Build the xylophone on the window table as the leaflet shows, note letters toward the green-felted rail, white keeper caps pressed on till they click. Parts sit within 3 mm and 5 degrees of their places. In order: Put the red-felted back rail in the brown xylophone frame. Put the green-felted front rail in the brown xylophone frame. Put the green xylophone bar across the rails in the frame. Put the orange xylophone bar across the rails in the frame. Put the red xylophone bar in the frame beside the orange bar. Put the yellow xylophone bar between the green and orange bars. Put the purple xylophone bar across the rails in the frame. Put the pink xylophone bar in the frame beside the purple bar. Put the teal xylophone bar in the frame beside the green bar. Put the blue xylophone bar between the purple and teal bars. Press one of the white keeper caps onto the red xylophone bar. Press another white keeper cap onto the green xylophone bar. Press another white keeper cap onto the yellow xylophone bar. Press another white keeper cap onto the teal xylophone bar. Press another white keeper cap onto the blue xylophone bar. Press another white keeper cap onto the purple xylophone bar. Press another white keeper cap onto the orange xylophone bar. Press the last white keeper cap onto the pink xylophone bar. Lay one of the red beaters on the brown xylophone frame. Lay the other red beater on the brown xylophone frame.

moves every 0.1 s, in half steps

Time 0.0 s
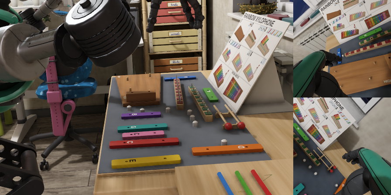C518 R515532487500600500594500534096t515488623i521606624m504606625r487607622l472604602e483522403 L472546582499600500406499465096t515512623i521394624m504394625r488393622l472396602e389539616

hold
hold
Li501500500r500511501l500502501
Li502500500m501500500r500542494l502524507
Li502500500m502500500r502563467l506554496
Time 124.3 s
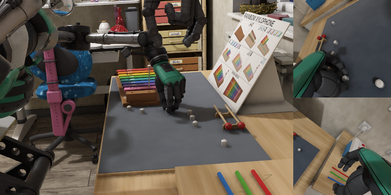C518 R511530420500600501600500504036t515521624i524573625m506572625r490540566l479539560e444527361 L512598530500600499446500584011t515466624i523440625m506440625r490459566l479461560e435552603

Lt500495499i500501500m500502500
Lt501491497i500504499m500504498r500500497l500500498
Lt501487496i499505498m500506498
Lt501490497i499505498r500500497l501500497
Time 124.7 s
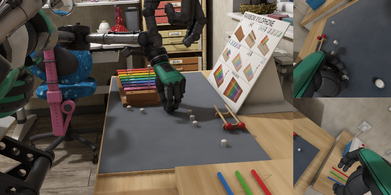C518 R511530420500600500600500504036t515521624i524573625m506572625r490540566l479539560e444527361 L512598530500600499446500584006t516463623i524441625m506442625r490459563l479461558e435552603

Li499505498r500500497
Ll501499497
Lt500492498r500500497
L500496500t500492497l500500498
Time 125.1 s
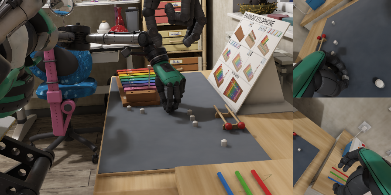C518 R511530420500600500600500504036t515521624i524573625m506572625r490540566l479539560e444527361 L512598530500600499446500584006t515463624i524441625m507442625r491460560l479460555e435552603

L500474500t501490497r499499497l500500498
L497448505500498500500i499506499m499505498l500500498
L493420529501488498500r500499498l500499498
L490410560501476498500
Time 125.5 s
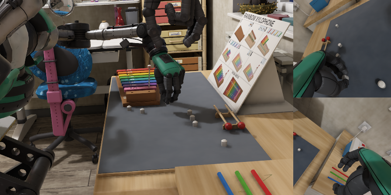C518 R511530419500600501600500504036t515521624i524573625m506572625r490540566l479539560e444527361 L512589532500600500443500582005t515462624i524441625m506442625r490459557l479460552e434550604

L482430595500464500500
L477464618499454502500r499499499l500499499
L475488631501448503500
L475496631502446501500
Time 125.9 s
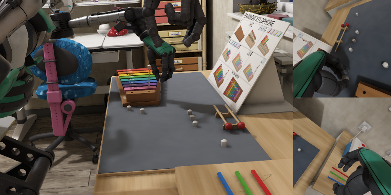C518 R511530420500600501600500504036t515521624i524573625m506572625r490540566l479539560e444527361 L507580554500600500421500562005t515462624i524441625m506442625r490458556l478459551e416540609

L475500631502448501500
L474500633500448500500e415458495
L476500634500448500500e427468491
L476498634500446500500
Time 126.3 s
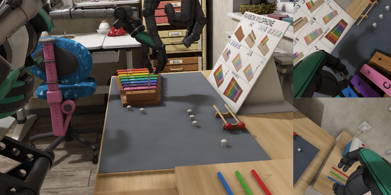C518 R511530419500600501600500504036t515521624i524573625m506572625r490540566l479539560e444527361 L502580581500600500404500529005t515462624i524441625m506442625r490458556l478459551e398531609

L477500628502448501500
L476506615502454501500
L484518577502470501500
L492526538502486501500
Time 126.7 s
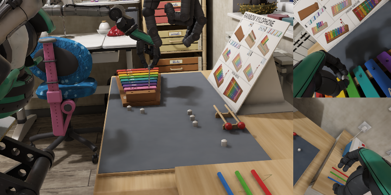C518 R511530420500600501600500504036t515521624i524573625m506572625r490540566l479539560e444527361 L498581604500600500400500498005t515462624i524441625m506442625r490458556l478459551e390526607

L499522509502496501500
hold
L500500500
hold
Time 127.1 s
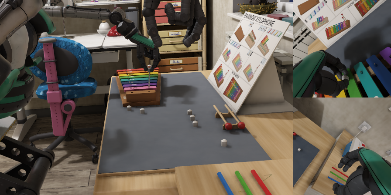C518 R511530420500600501600500504036t515521624i524573625m506572625r490540566l479539560e444527361 L498584605499600500400499496005t515462624i524441625m506442625r490458556l478459551e390526607

hold
hold
L498502499498498499500
L498506499
L499510502
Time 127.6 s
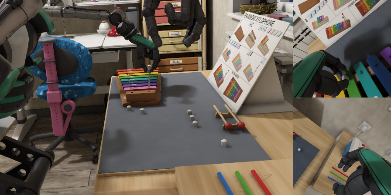C518 R511530420500600501600500504036t515521624i524573625m506572625r490540566l479539560e444527361 L498584605500600500400500495005t515462624i524441625m506442625r490458556l478459551e390526607

L500512500t500490496i498506497r500499500
L500510500
L498506499
hold
